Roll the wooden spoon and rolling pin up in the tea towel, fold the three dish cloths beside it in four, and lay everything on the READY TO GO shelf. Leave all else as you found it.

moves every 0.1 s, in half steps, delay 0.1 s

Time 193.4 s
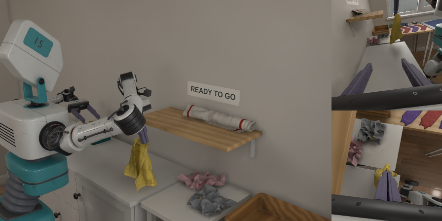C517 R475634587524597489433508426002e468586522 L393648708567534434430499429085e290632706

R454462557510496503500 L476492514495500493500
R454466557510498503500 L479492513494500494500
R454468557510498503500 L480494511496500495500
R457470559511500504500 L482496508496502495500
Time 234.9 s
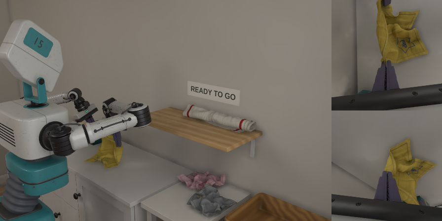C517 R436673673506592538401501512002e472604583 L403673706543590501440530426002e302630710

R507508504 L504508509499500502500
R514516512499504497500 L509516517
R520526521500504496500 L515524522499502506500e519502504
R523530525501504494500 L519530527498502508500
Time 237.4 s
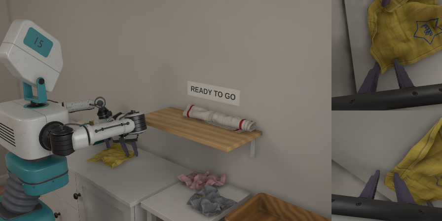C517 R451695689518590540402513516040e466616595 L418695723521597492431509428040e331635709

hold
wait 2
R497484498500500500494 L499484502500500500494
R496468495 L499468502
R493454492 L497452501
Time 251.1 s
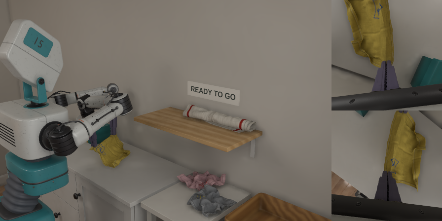C517 R403674677505597523597501475002e451598608 L420675723498600492404500527003e352620704

R525438464498474499500e522486473 L478436478498474499500e470470513
R523440467499472497500e526474459 L477440475499472497500e461460517
R519442467500470496500 L469442473500470496500e447458516
R517440466500468491500 L461440471500468493500e436460516
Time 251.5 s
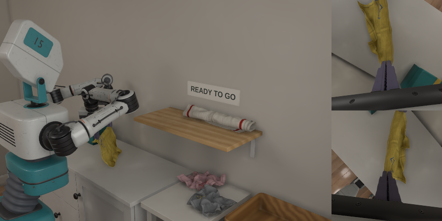C517 R409660669502597523600499494002e458593598 L416661718501600492400502508002e344613707

R514442467499468490500 L454442467499466490500e429464515
R512446467499468490500 L449446464499466490500e427472511
R509452468500466491500 L448450461498466492500e432482507
R509456468500466491500 L448454459500466493500e435490504
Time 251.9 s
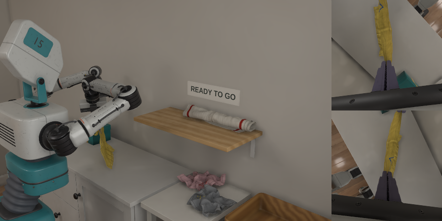C517 R412647662503597524598493519002e461587591 L406648711510599494402508483002e329606711

R508464470500468491500 L449464457500468491500
R505472475500468491500 L451472456500468491500
R504478477502466492500 L452478454502466492500
R503482479504466493500 L453480453504466493500
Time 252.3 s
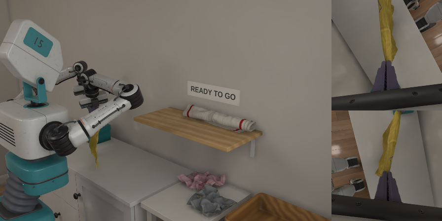C517 R413639655503596526589486543002e464584585 L395640702518598498410515459002e315604711

R500484479505468491500 L452484452504466493500
R498486480505468491500 L450486451502468492500
R498490483504470493500 L453490453501470494500
R499494486501474494500 L460492457502474497500
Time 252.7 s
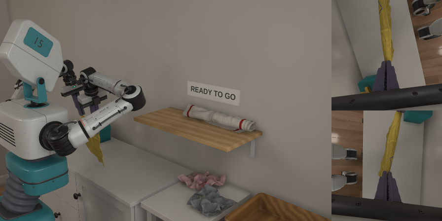C517 R413635651502595531575478563002e467585580 L384636692523597507425523438002e304603710

R499496490500482496500 L470498467502480497500
R497500494502488497500 L480500479501488498500e485490494
R498500496501492498500 L488500489500494500500
R501500498
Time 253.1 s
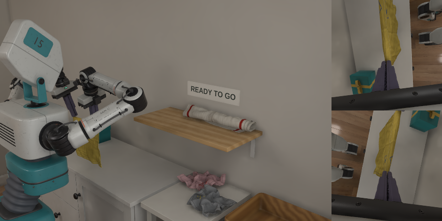C517 R413634648500595532564475573002e468586578 L377636684525596512436526428002e300601709

R502500501500500500500 L500500500
hold
hold
hold
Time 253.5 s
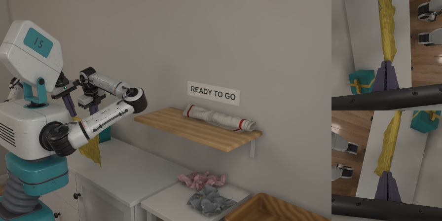C517 R413634648500595533563475574002e468586578 L377635684525596513436526427002e299600708

hold
hold
hold
hold
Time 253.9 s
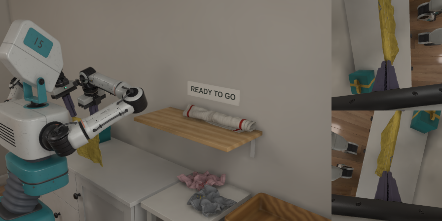C517 R413634648500595533563475574002e468586578 L377635684525596512436526427002e299600708

hold
hold
hold
hold
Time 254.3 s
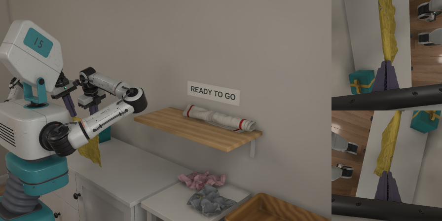C517 R413634648500595533563475574002e468586578 L377635684525596512436526428002e299600708

hold
hold
hold
hold
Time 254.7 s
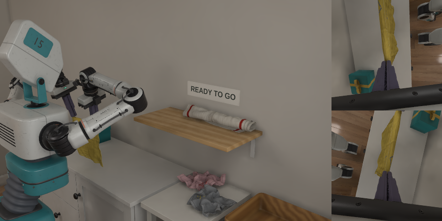C517 R413634648500595533563475574002e468586578 L377635684525596512436526428002e299600708

hold
hold
R502508501 L501506503
R502518504 L504516505
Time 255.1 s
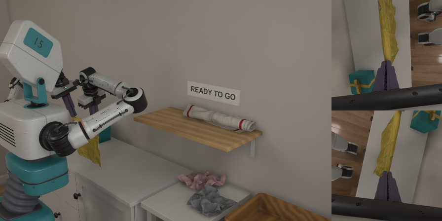C517 R413634648500595533563475574002e468586578 L377635684525596512436526428002e299600708

R507528508 L508526509499500502500
R512534511499500502500 L511532513498500503500
R516538516498500503500 L516536516496500502500
R520540521496500502500 L522538522496500502500
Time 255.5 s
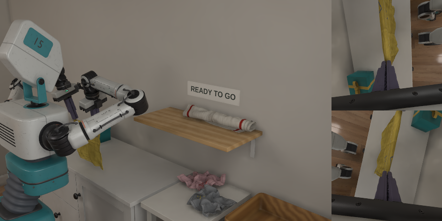C517 R414640650499595532563475574002e469589578 L378640686523597512436524427002e300603709

R525540526496500502500 L526538527496500502500
R528536528495500504500 L527538529497500505500
R532534530495500504500 L529536530497498505500
R532534530496500502500 L529534530496500502500
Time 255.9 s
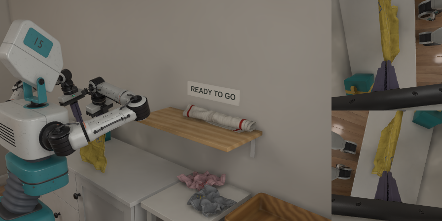C517 R419648655497596529564480574002e471596580 L384649691521597509435520427002e303606710

R527536529498500503500 L527536529496500502500
R525536528498500503500 L525538528496500502500
R528536528496500502500 L528538528498500503500
R528538528495500504500 L526536527498500503500
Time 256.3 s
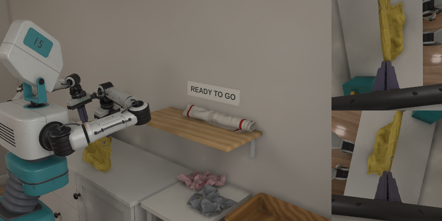C517 R426656662494596527564483575002e472601582 L390657697518598505434516426002e307610712

R526538527495500504500 L526536527495500504500
R526538527 L526538527495498504500e524506502
R526538527498500503500 L526538527
R527538525496500502500 L526536527498500503500
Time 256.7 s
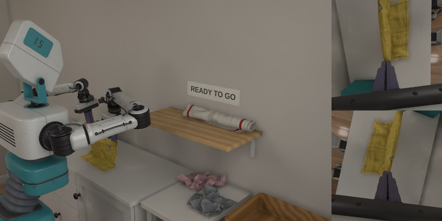C517 R432665668491597523565488575002e471607585 L396665703514599502434511425002e313612712

R524534523496500502500 L523534525
R520528521498500503500 L520530521496500502500
R514522515 L514522515
R510516510499500502500 L508516509
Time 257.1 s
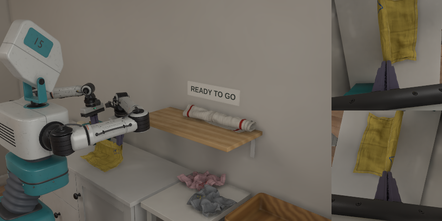C517 R437672673488597521565492576002e470612588 L401673708512599500434508425002e319615712

L504508505
hold
hold
hold
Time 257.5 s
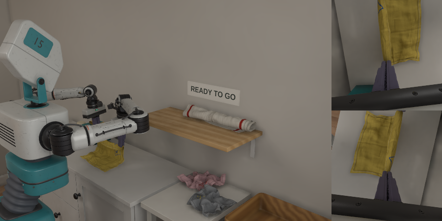C517 R438674674487597520565493576002e470613589 L402675710512599499434507425002e320616712

R495500493496500502500 L492500493497500505500
R487502486491502508500 L486500485492500509500
R479504476486502513500 L479502476486500513500
R470506467481500517500e497502505 L473506471483500518500
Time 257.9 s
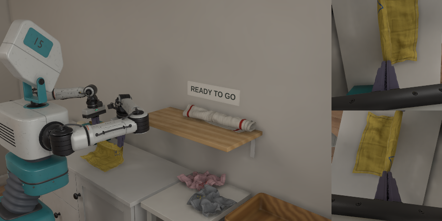C517 R437674672485597518566497575002e470613589 L401675708508600497434503425002e321616712

R466510462479500520500 L468510463481502521500
R466516460479502520500 L466514462479502520500
R465524461480502519500 L465522464480502519500
R465528461481502517500 L467528465483502518500
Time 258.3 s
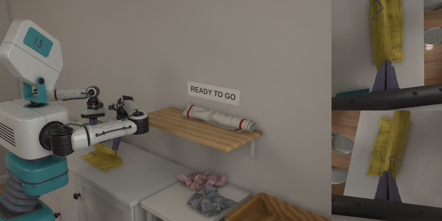C517 R430677665471596504565517574002e469615590 L394677701494598483434483427002e323617712

R468530463483502518500 L470532467483502518500
R467542461481502517500 L472534468483502518500
R468564454477502519500 L477538471485502519500
R511504504501498498500 L515490513505500496500
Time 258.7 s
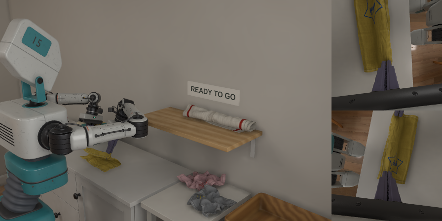C517 R423678660461592497564529571002e470619590 L387683693482594470436466431002e325621712

hold
R512504502501500498500 L515486513
hold
R511504501
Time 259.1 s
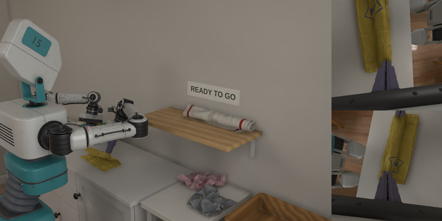C517 R423678660462592498564528572002e470619589 L388682695484595472436469430002e325620712

R500498500499500502500
R497492498
R495486497
R495486497
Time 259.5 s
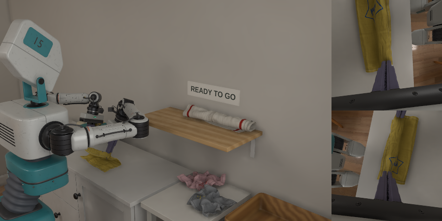C517 R424677660462592498564528572002e470618589 L389682695483595472436468430002e325620712

hold
hold
hold
hold
R500504496504500493500 L497496498503500499500
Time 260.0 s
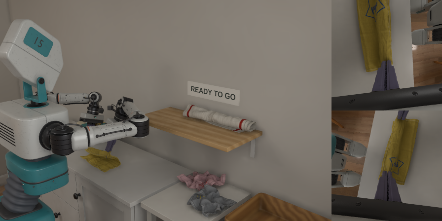C517 R423675660462592498564528572002e470617589 L389682695483595472436468430002e325620712

R499508490510500487500 L496490495504500498500
R496514484515500481500 L495488493505500496500
R494522483517500478500 L493494489505500496500
R489526482514502483500 L489506487502500497500
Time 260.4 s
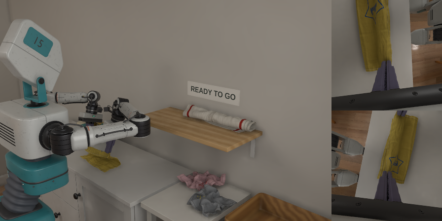C517 R423677658470595504566517573002e472616586 L388680694485596474435471430002e323619712

R486532480509502489500 L487518486
R485538482506500494500 L486534485
R487542486504500498500 L486546488500502500500
R494544494501500498500 L494548494
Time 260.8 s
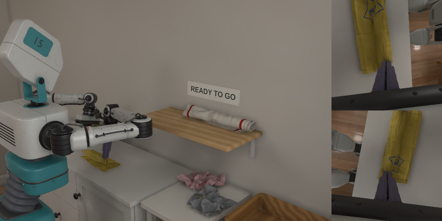C517 R420684654480597512567504574002e474617582 L385684691487596475435473429002e319621712

R502544501502500497500 L503546502
R506536506 L506536506
R508526507 L508526507
L504512505
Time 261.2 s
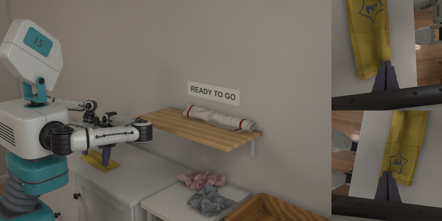C517 R419693654481597514567502574002e473621582 L385694690486596475434473430002e319625712

R502504501501500498500
hold
L500500500
hold
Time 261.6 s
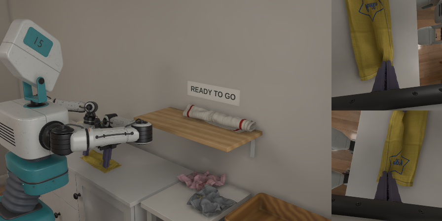C517 R420694654482597514567502574002e473622582 L386695691486596475434473430002e320626712

R500500500500500500524 L500500500500500500524
hold
hold
hold
hold
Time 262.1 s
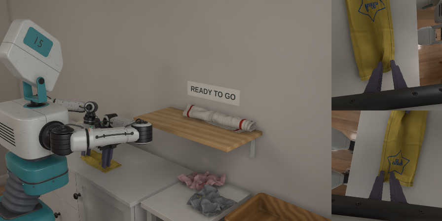C517 R420694654482597514567502574025e473622582 L386695691486596475434473430026e320626712

hold
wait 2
R500486500500500500509 L502488501
R501470498 L502472504
R504456498 L501456505
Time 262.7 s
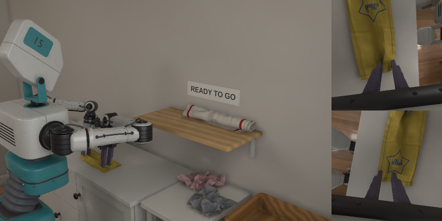C517 R420692654482597514568501574029e473621582 L386693691487596475434473430026e320625712

R504450498500502500500 L500448507
R500456500500514500500 L497450510500500496500
R498466503498528499500 L494456510499500490500
R495472509498534499500 L490462513498500487500
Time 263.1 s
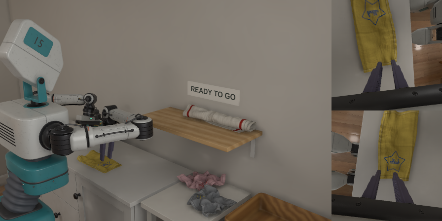C517 R421683654483597516573501568035e474616581 L386683693489596476433475430026e319621712

R493476512498536499500e491474516 L488466516497500485500
R490480513498536499500 L484468521497500485500
R489482515498534499500 L481472521496500486500
R487484515498534499500 L480474523496502486500
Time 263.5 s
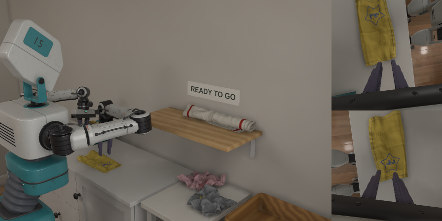C517 R419678656489598518589502547035e472611584 L383675697500596474431481430026e309619712

R486486517499534497500 L480478523498502487500
R485488519501534498500 L480480523498500487500
R485490519500536500500 L480480523498500487500
R487492518498536499500 L480482523498500487500
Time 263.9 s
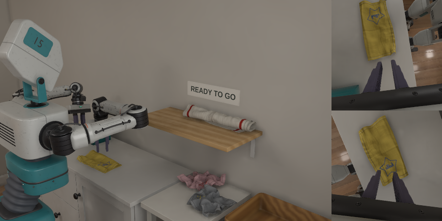C517 R416675660495598520598501522035e469608589 L378670702510595472429487431026e300619711

R488494516498534499500 L482484520496500486500
R487496515500534500500 L483484518496500486500
R488496514501536498500 L486484517495500488500
R489496515501536498500 L487486515495498488500
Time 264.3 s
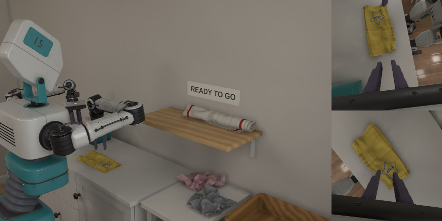C517 R413673664501598520600500495035e465606595 L374666706519593469428492431026e291618708

R491498516500534500500 L488486514494498490500
R491498516500534500500 L489486512494498490500
R491498516500534500500 L490488513494498490500
R491498516500536500500 L488488514494498490500
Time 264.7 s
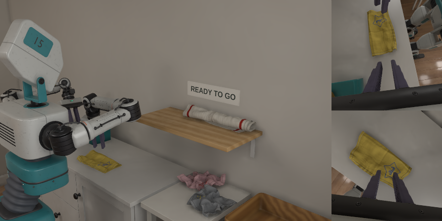C517 R411673667506598519595500469035e460604601 L372663709527590466428495431026e286618706

R491498516503536499500 L488488514494498490500
R491498516503534499500 L490490513495498488500
R491498516500534500500 L491490511494498490500
R493498517500530500500 L492492509494498490500
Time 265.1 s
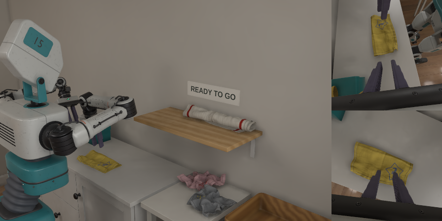C517 R409672671511598517583500445035e455602605 L370661712535586463429499430026e281618704

R494500515500526500500 L493496508496500491500
R495500509500520500500 L494496506497500494500
R497500505500514500500
L499500502498498499500
